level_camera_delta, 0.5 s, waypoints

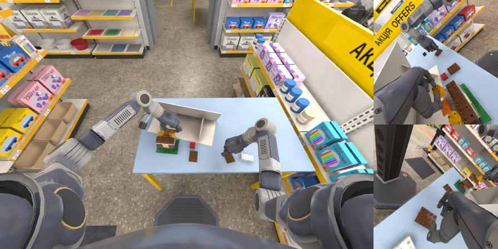R 239 708 279, 0 100 1, -97 0 -25, 25, tips 17 19 107, 16 75 108, 6 43 74, -10 41 66, -22 39 60. L -76 609 365, 0 100 0, -99 0 12, 8, tips 18 -31 107, 18 -62 108, 6 -45 64, -10 -43 57, -22 -41 51. Base. Head 0 56. Camera 1512, 0 83 56, 100 0 0

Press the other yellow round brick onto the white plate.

R500500500500500500499t500500500i500500500m500500500l500500500 L499511501500500499492t500496498i501505498m500500500r500500500l500500500 B500500500
